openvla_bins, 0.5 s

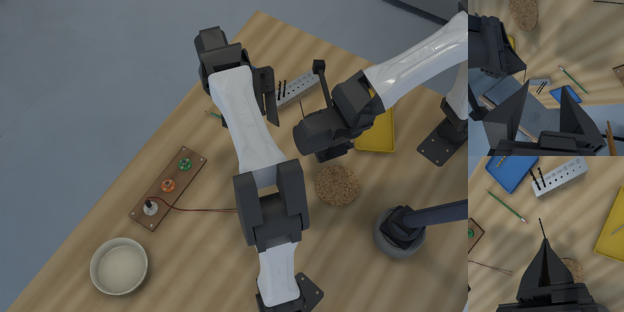R 159 -75 1059, -17 13 98, 93 -31 21, 1. L 58 -61 987, 42 12 90, -90 14 41, 60. Camera 1018, -4 -46 -89

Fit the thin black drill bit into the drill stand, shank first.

171 129 117 166 98 81 0 191 90 126 162 178 166 136
